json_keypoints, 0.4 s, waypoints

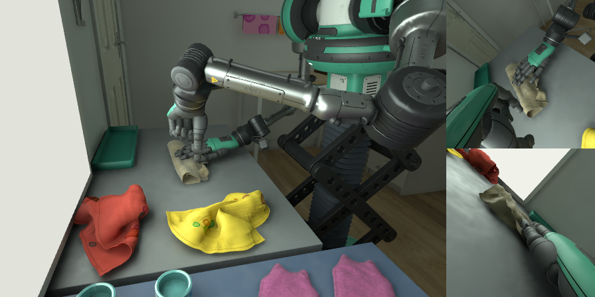R 428 -43 683, 43 -1 -90, 90 10 43, 32, tips 55 104 74, 27 145 96, 5 156 100, -18 145 97, -40 123 85. L 487 153 842, -1 0 -100, -1 100 0, 25, tips 15 -19 124, 15 -74 125, 6 -43 74, -10 -40 66, -21 -39 59. Base. Camera 562 718 1089, -22 -89 -39, -97 23 2
{"right": {"points": [375.7, -41.7, 790.9, 404.6, -45.9, 671.6, 450.8, -40.5, 693.8], "thumb": [55.4, 103.6, 74.5], "index": [26.5, 144.7, 95.6], "middle": [4.6, 155.6, 99.7], "ring": [-18.0, 144.9, 97.1], "little": [-39.8, 122.6, 85.4]}, "left": {"points": [487.4, 152.5, 962.1, 486.6, 175.1, 842.2, 487.0, 130.2, 842.1], "thumb": [15.0, -18.8, 123.9], "index": [15.4, -74.5, 125.2], "middle": [6.3, -43.1, 74.0], "ring": [-9.6, -40.1, 65.8], "little": [-20.9, -39.3, 59.3]}, "base": [0.0, 0.0, 0.000]}

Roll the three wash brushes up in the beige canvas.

{"right": {"points": [388.2, -39.7, 789.1, 416.7, -44.0, 670.0, 462.1, -38.7, 691.4], "index": [26.5, 142.0, 98.8], "middle": [4.6, 155.5, 100.1], "ring": [-18.0, 144.5, 97.6], "little": [-39.6, 122.9, 85.1]}, "left": {"points": [487.8, 152.4, 961.9, 486.9, 175.1, 842.0, 487.3, 130.1, 841.9], "thumb": [15.2, -19.2, 123.9], "index": [15.3, -74.2, 125.2], "middle": [6.3, -43.1, 73.9], "ring": [-9.7, -40.1, 65.6], "little": [-21.5, -39.3, 58.7]}, "base": [0.1, 0.1, 0.000]}
